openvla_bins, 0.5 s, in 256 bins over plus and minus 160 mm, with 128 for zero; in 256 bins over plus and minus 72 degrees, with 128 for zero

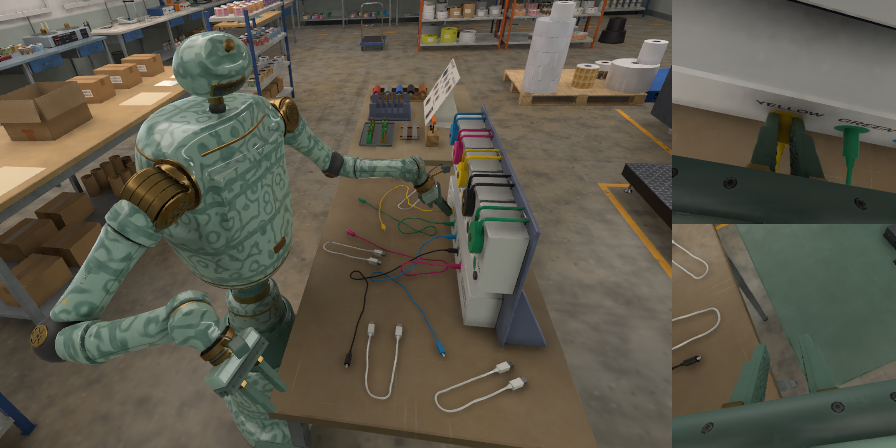R -113 314 691, 65 73 20, -39 55 -74, 32. L 390 -47 1318, 68 65 35, -16 59 -79, 13. Base. Camera 1674, -5 -81 -58

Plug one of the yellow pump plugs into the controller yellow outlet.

128 128 128 128 128 128 74 121 129 130 129 127 130 0 128 128 128
